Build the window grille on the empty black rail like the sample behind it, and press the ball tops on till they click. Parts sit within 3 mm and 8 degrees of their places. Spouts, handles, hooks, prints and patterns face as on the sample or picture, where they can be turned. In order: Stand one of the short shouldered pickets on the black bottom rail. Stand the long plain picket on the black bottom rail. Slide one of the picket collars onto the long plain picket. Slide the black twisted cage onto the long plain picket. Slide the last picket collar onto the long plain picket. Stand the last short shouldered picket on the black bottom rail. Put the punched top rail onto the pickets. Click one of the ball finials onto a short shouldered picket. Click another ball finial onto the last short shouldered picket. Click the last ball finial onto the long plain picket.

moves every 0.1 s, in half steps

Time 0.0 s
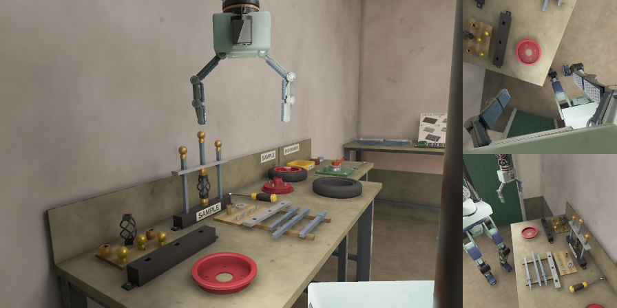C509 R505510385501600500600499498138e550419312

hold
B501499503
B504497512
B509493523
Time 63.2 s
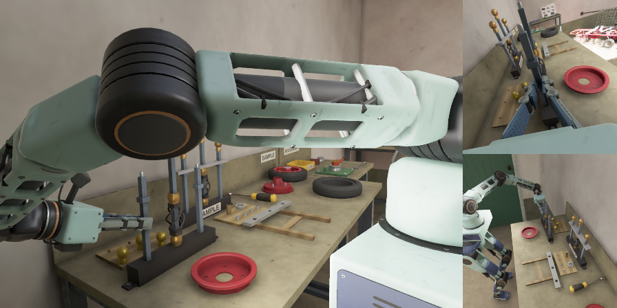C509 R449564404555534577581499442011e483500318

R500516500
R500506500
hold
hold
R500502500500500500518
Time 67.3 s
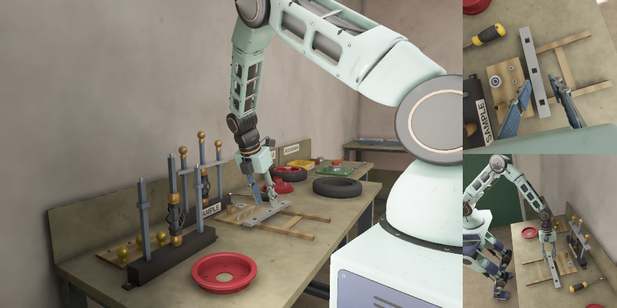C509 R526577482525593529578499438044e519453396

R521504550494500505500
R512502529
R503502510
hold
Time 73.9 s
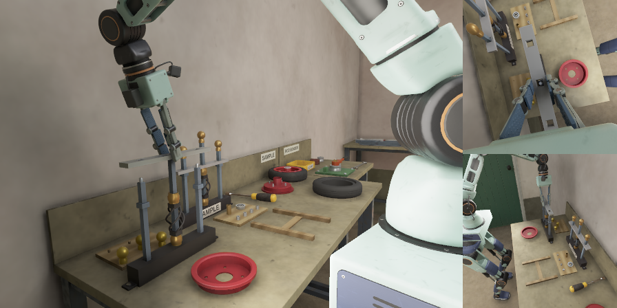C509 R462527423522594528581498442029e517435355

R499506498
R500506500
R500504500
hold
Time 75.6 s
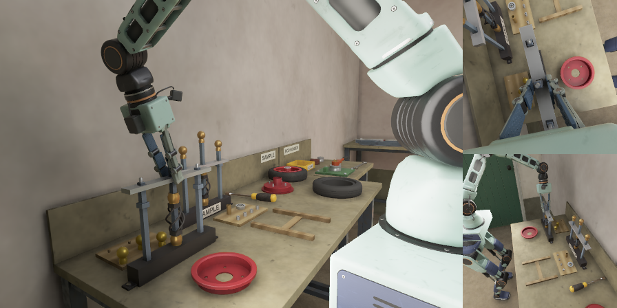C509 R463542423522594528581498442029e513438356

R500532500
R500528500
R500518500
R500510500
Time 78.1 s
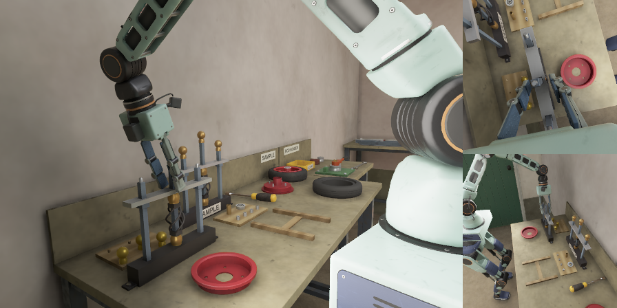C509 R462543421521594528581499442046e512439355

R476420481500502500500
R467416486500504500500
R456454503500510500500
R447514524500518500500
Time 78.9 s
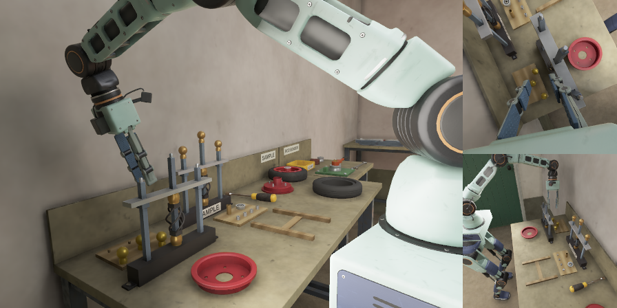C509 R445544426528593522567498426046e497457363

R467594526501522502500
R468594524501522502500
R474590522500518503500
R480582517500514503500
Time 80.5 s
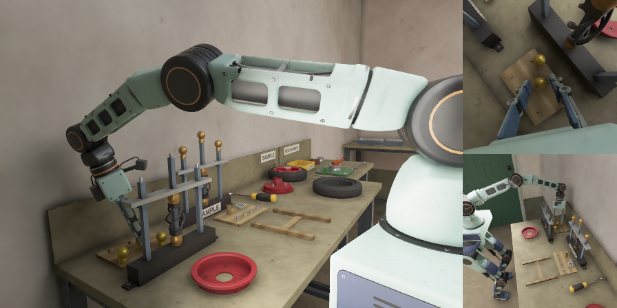C509 R438583433531594517550499414046e487489375

R504528502
R504516502
R501504502
hold
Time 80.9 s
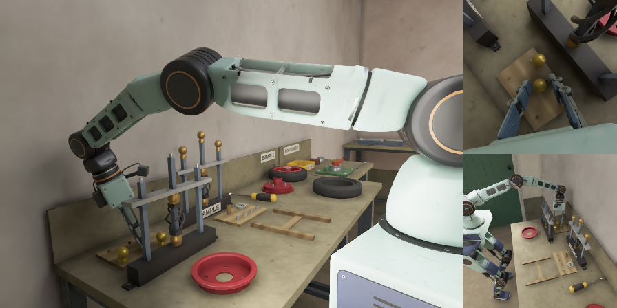C509 R439586434531594517550499414046e486491375

R500500500500500500460
R500500500500500500460
R500500500500500500460
R500500500500500500463
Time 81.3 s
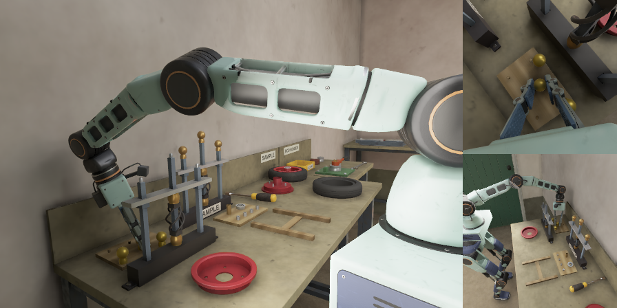C509 R439586434531594517550499414026e486491375

hold
hold
hold
hold
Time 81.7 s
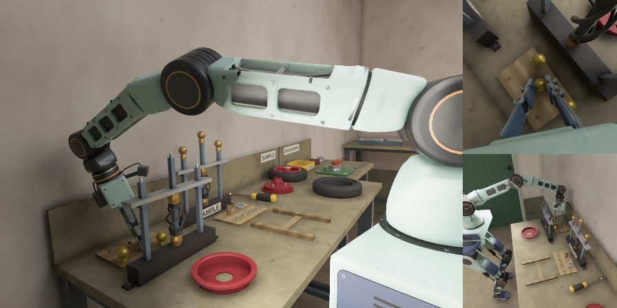C509 R439586434531594517550499414025e486491375

hold
hold
R500480500
R501458502
R509434508
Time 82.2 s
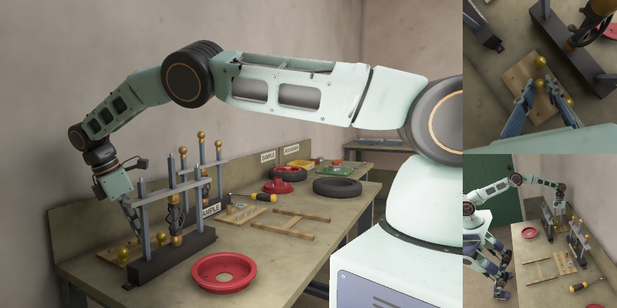C509 R439580434531594517550499414025e487488375

R523420515502498499500
R535408523500496497500
R543404529500496497500
R548406532500496497500
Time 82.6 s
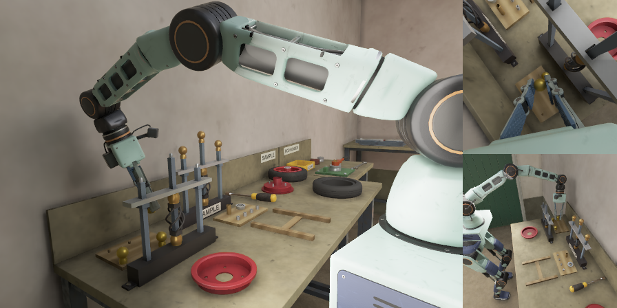C509 R447560440531593518553499415025e491473374

R550406531500496497500
R550408528502496496500
R553410526502496496500
R561410516502494496500
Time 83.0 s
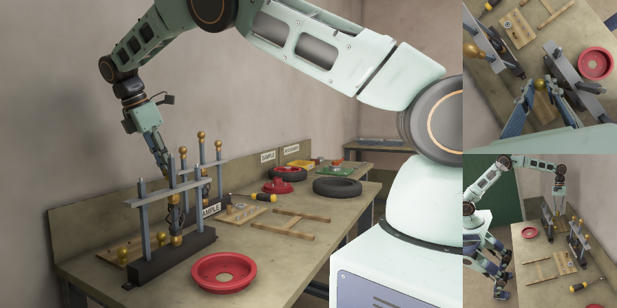C509 R458540446532593521556499417025e499459373

R568416505
R569434489502496499500
R568454479502496496500
R552482477
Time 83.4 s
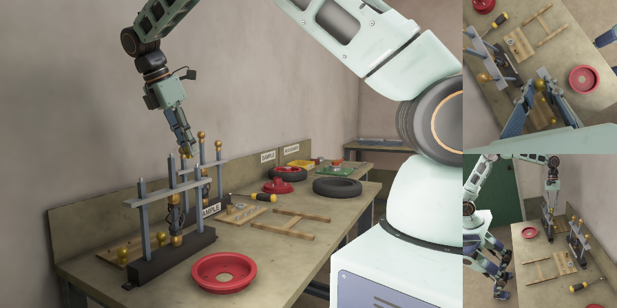C509 R473527443532592523559500419025e510444366

R530502485500498497500
R513508494
hold
hold
hold
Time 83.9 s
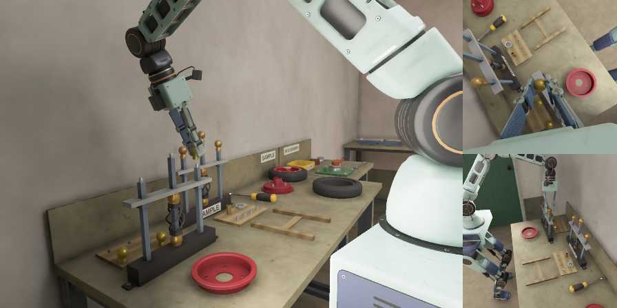C509 R475528442533591523560499420025e512441364

hold
R500504500
R500508500498500501500
R500510500
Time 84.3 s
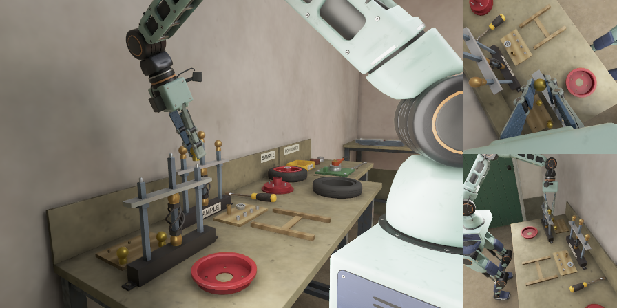C509 R475529442533592523560499420025e512441364

R500510500
R500510500
R500510500
R500508500
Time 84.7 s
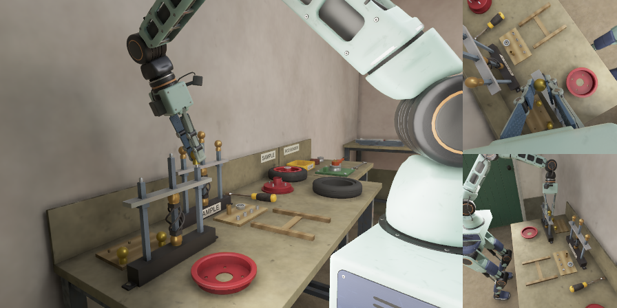C509 R476532442533592523560499420025e512441365

R500508500
R500510500
R499510498
R499510498
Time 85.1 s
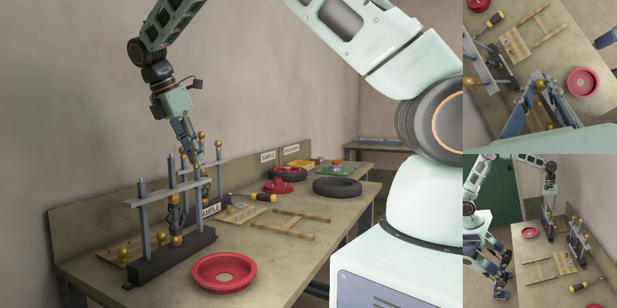C509 R475534442533592523560499420025e511442365

R500510500
R500512500
R500518500
R499522498
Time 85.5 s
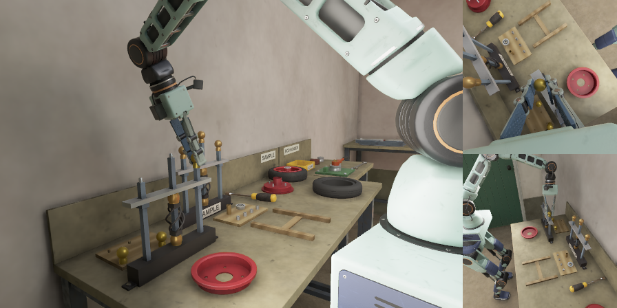C509 R476534442532592523560499420025e511442365

R499526498
R498502501
hold
hold
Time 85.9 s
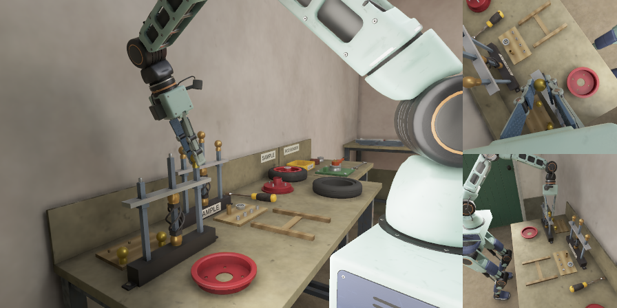C509 R475534442532592523560499420025e511442365

hold
hold
hold
R500500500
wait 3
R500500500500500500517
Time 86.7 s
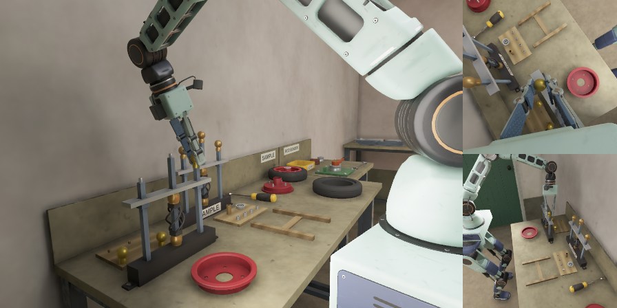C509 R475534442532592523560499420025e511442365

hold
hold
hold
R499496498
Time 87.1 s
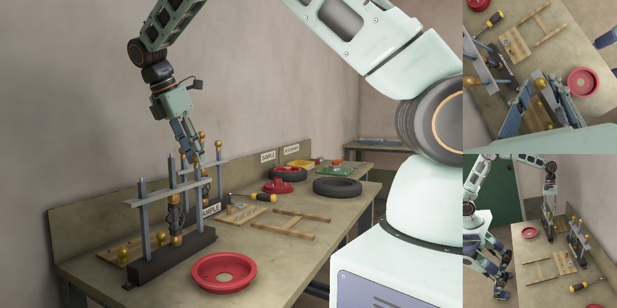C509 R475534442532592523560499420042e511442365

R493484495
R487466490
R480444486
R467442486
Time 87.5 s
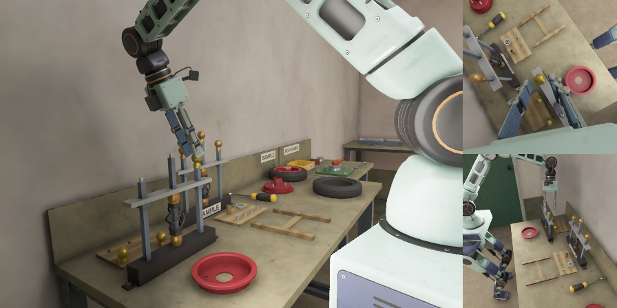C509 R473526440532592523560499420042e512441364

R444474493500502500500
R423514499498504501503
R420548508
R426566508498502501500
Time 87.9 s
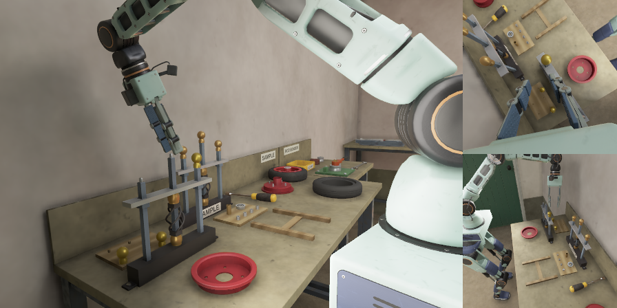C509 R458527439532592522558499419045e503451368

R433576499500504503500
R439578487500504503500
R444578474
R450578463500502503500
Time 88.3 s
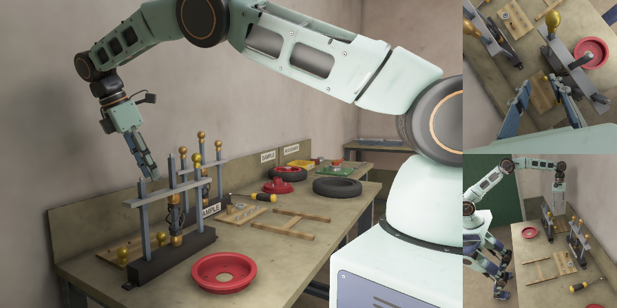C509 R445544437532593520556499417045e494467372

R457578455500504503500
R460578450500504503500
R463578447
R467574446498502504500
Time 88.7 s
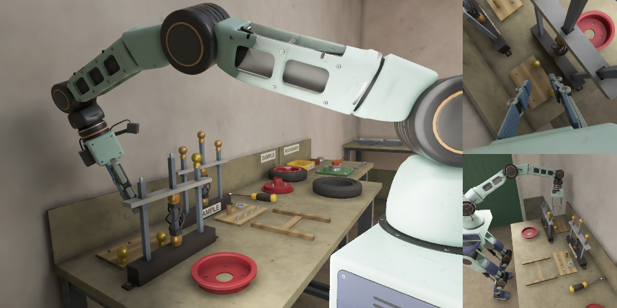C509 R436561426532593519554499416045e488476369

R472566448
R478554456498502501500
R484538466498502501500
R492524481
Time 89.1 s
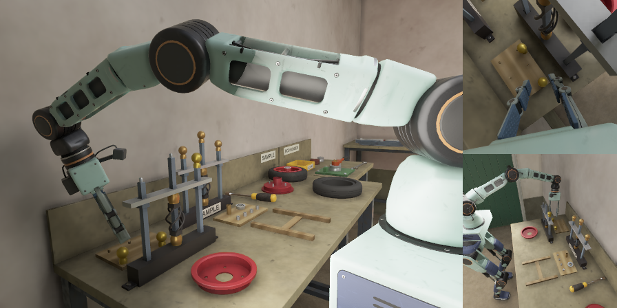C509 R431573416531594518552499415045e485482365

R496510493
hold
R500500500
hold
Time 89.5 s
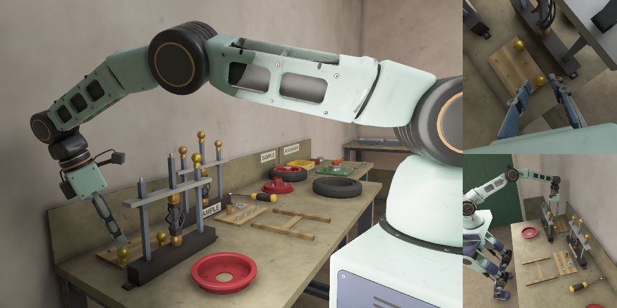C509 R431575415530594517552499415045e485483364

R500504500
R501516502
R505530503
R507538505
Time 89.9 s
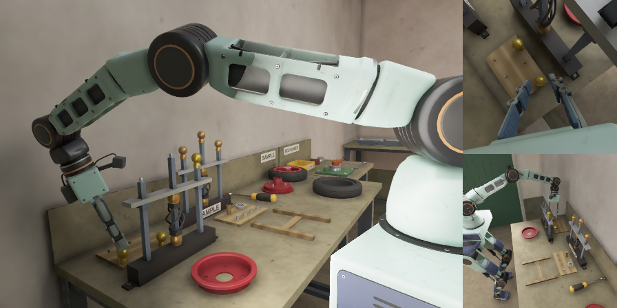C509 R431578415530594517552499415045e484484365

R507538505
R505532503
R504526502
hold
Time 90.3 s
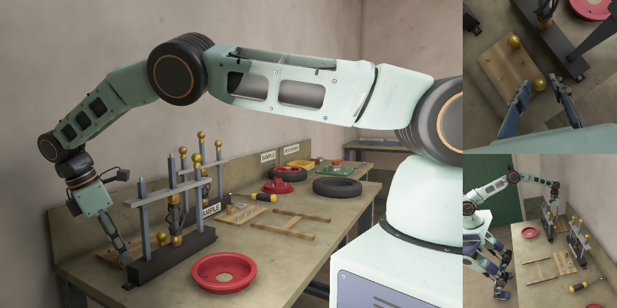C509 R433586416530594517552499415045e484487365

hold
R500498500501500502460
R500500500500500500460
R500500500500500500460
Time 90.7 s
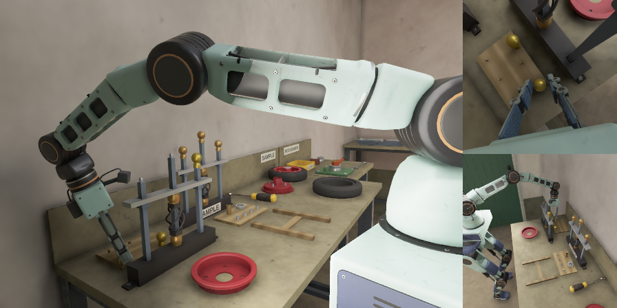C509 R433586416530594518552499415032e484487365

R500502500500500500468
hold
hold
hold
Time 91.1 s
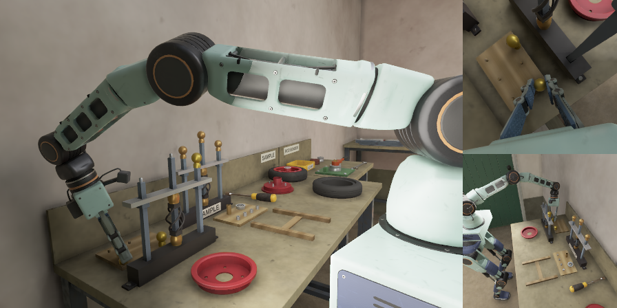C509 R433586416530594518552499415025e484487365

hold
R500484500
R500464500
R500440500
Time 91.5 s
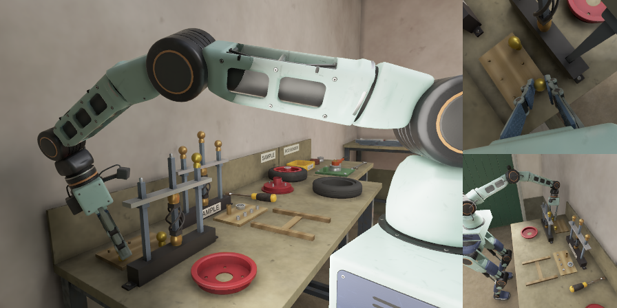C509 R433582416530594518552499415025e484484364

R503426500
R506414498
R509408495499498498500
R512402492499496498500
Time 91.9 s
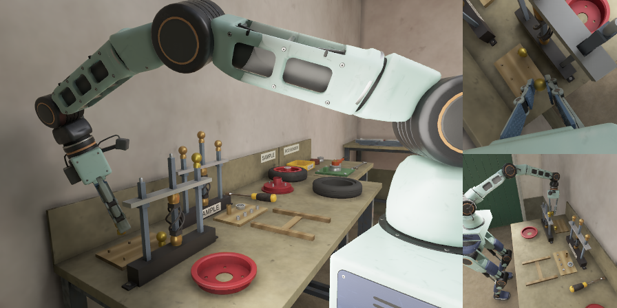C509 R434564416530594518553499415025e488474363

R515400490500496500500
R517398489502496499500
R518398487502496499500
R525402484499496498500
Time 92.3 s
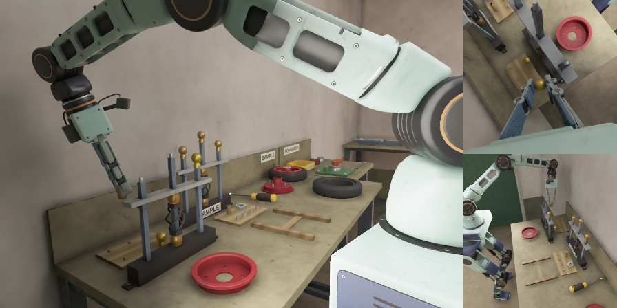C509 R437542413529594519556500417025e494461359

R537410479499496498500
R549430471499496498500
R554458465499496498500
R542488472
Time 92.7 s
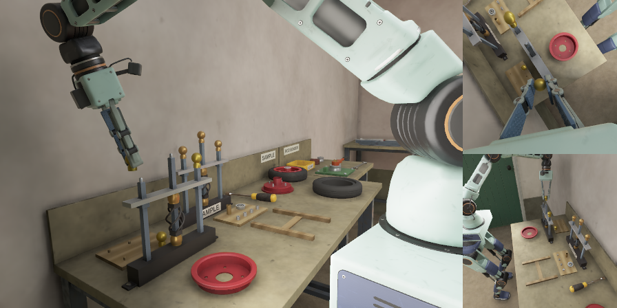C509 R446527407528594520559499419025e504446353

R525508484502498499500
R509512495
hold
hold
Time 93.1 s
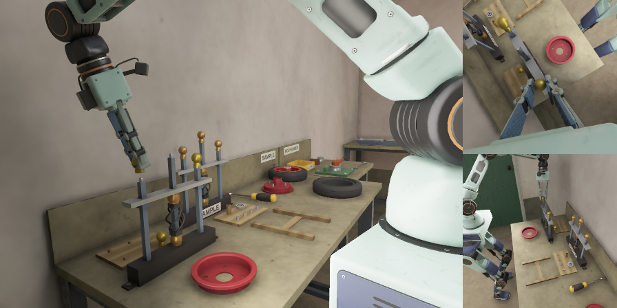C509 R450528405529594521559499420025e506443351

R500500500
R502504499
R500508500498500501500
R500508500
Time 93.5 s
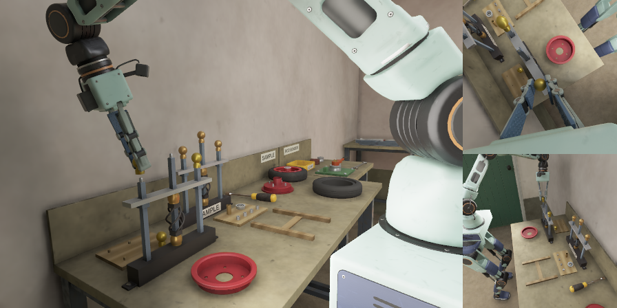C509 R450529405528594520559499420025e506443351

R500510500
R500510500
R500510500
R500508500
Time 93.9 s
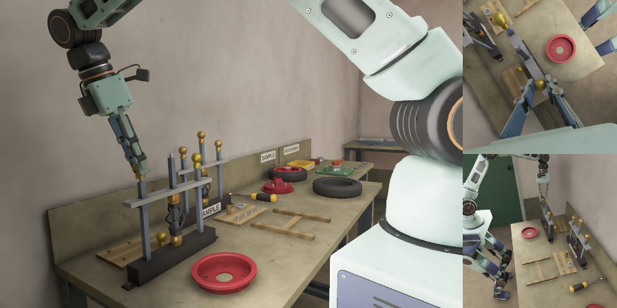C509 R450531405528594520559499420025e506444351

R500508500
R500510500
R500510500
R499510498
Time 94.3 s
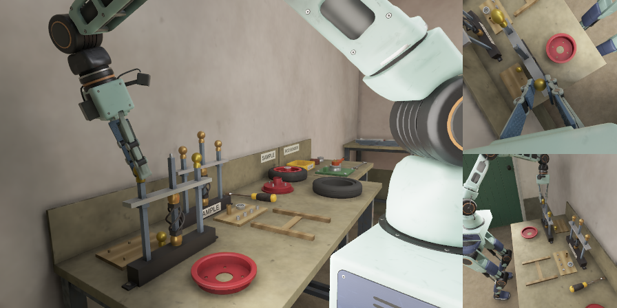C509 R450533406528594520559499420025e506444351

R500512497
R500514500
R500518500
R500524500
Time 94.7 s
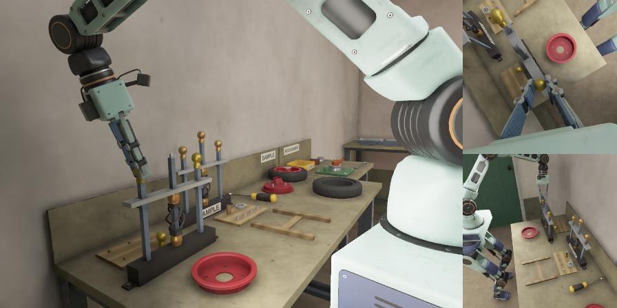C509 R450533405528594520559499420025e505444351

R500528500
R498502501
hold
R500502500
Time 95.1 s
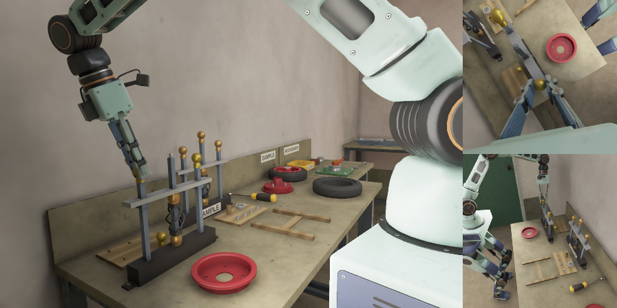C509 R450533406528594520559499420025e505444351

hold
hold
hold
R500500500500500500500
hold
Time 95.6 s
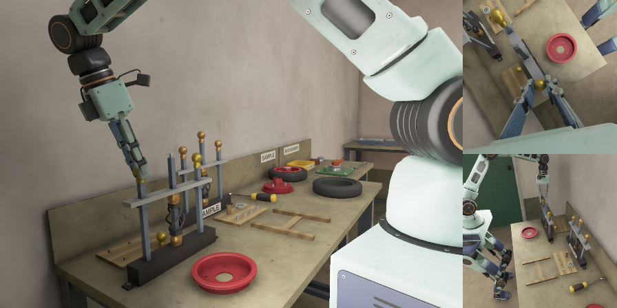C509 R450533405528594520559500420025e506444351

hold
hold
R500500500500500500516
hold
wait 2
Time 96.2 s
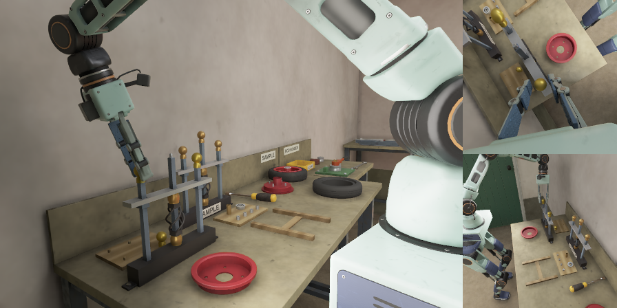C509 R450533405528594520559500420041e506444351

R499494498
R493478495499500498500
R488456492
R478434493
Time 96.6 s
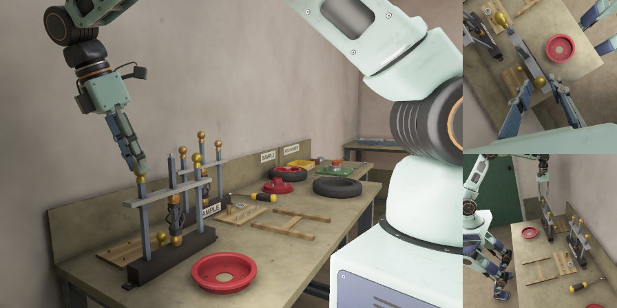C509 R448528404529594520559499420041e506444351

R472432508500502500504
R468462548500506500500
R469502581500510500500
R483546588500510500500
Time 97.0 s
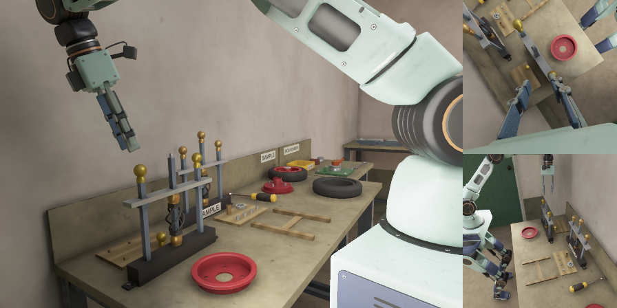C509 R442520413529594519556499417045e500452359

R498576575500510500500
R508590559500510500500
R513598549503510500500
R517602541503510500500
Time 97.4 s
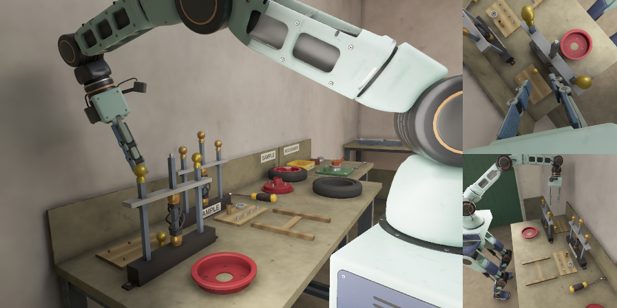C509 R443538427531594516549498413045e495462367

R518602537501508502500
R519600534501508502500
R519598531500508500500
R514592525500506500500
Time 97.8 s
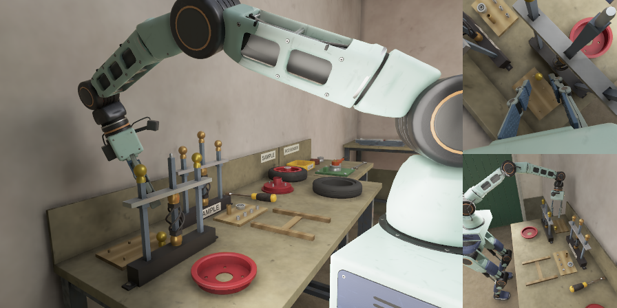C509 R447561434532594514543499410045e492470372

R510580518501504502500
R508558509501502502500
R503536503
R498516501
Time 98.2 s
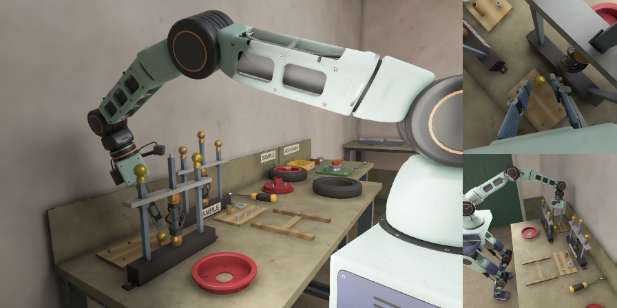C509 R449574437533594514541499409045e490477375

hold
R500498500
hold
R500504500
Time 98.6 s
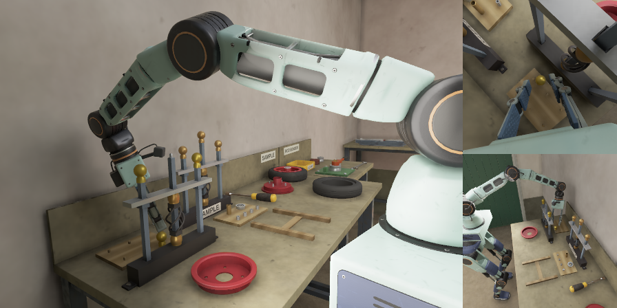C509 R449575437532594514542499409045e490477375

R503518500
R507530502
R508538504500502500500
R505540503
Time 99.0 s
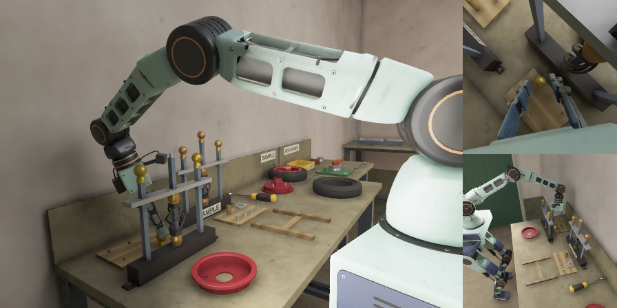C509 R450580437532594514541499409045e489479375

R504534502
R504524502
hold
hold
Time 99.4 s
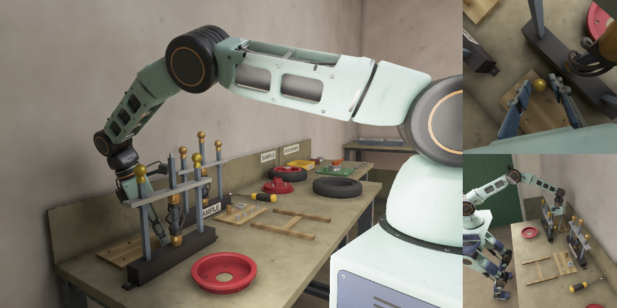C509 R451586438532594513541499409045e489482376

hold
R500500500500500500460
R500500500500500500460
R500500500500500500460
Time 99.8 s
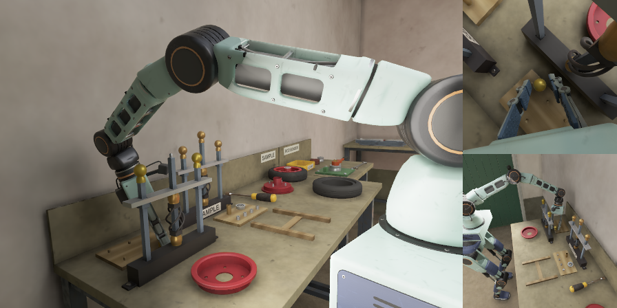C509 R451586438532594513541499409040e489482376

R500500500500500500460
hold
hold
hold
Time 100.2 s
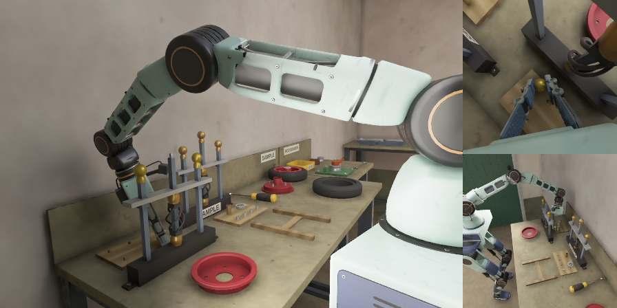C509 R451586438532594513541499409026e489482376

hold
hold
hold
R500482500
